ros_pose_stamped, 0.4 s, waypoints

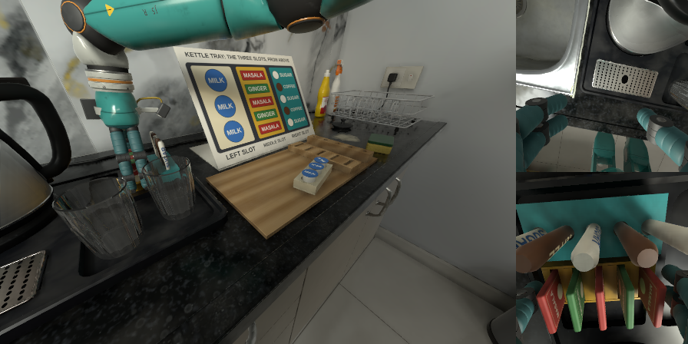R 586 -45 39, 0 11 -99, -100 0 0, 118, tips 0 -68 146, 12 67 147, -12 68 147. L 410 208 218, 1 -1 -100, 19 -98 1, 70, tips 0 44 146, 12 -42 147, -12 -42 147. Base. Head -38 30. Camera 179 -56 212, 68 -53 -50, -62 -79 0
right_pose: {position: {x: 0.5862, y: -0.0452, z: 0.0395}, orientation: {x: -0.705, y: 0.707, z: 0.039, w: 0.039}}
right_gripper: {position: 0.1183}
right_thumb: {thumb_x: 0.0000, thumb_y: -0.0681, thumb_z: 0.1465}
right_index: {index_x: 0.0115, index_y: 0.0671, index_z: 0.1472}
right_middle: {middle_x: -0.0115, middle_y: 0.0676, middle_z: 0.1475}
left_pose: {position: {x: 0.4103, y: 0.2076, z: 0.2183}, orientation: {x: 0.996, y: 0.094, z: 0.006, w: 0.003}}
left_gripper: {position: 0.0697}
left_thumb: {thumb_x: 0.0000, thumb_y: 0.0443, thumb_z: 0.1457}
left_index: {index_x: 0.0115, index_y: -0.0425, index_z: 0.1470}
left_middle: {middle_x: -0.0115, middle_y: -0.0425, middle_z: 0.1468}
base: {forward: 0.0000, left: 0.0000, turn_left: 0.000}
head: {pan: -0.663, tilt: 0.524}

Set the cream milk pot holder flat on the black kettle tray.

right_pose: {position: {x: 0.5615, y: -0.0789, z: 0.1192}, orientation: {x: -0.638, y: 0.767, z: 0.040, w: 0.050}}
right_gripper: {position: 0.1255}
right_thumb: {thumb_x: 0.0000, thumb_y: -0.0757, thumb_z: 0.1459}
right_index: {index_x: 0.0115, index_y: 0.0741, index_z: 0.1462}
right_middle: {middle_x: -0.0115, middle_y: 0.0727, middle_z: 0.1465}
left_pose: {position: {x: 0.4104, y: 0.2069, z: 0.2187}, orientation: {x: 0.996, y: 0.094, z: 0.007, w: 0.003}}
left_gripper: {position: 0.0702}
left_thumb: {thumb_x: 0.0000, thumb_y: 0.0446, thumb_z: 0.1458}
left_index: {index_x: 0.0115, index_y: -0.0428, index_z: 0.1470}
left_middle: {middle_x: -0.0115, middle_y: -0.0428, middle_z: 0.1468}
base: {forward: 0.0001, left: -0.0003, turn_left: 0.000}
head: {pan: -0.649, tilt: 0.514}
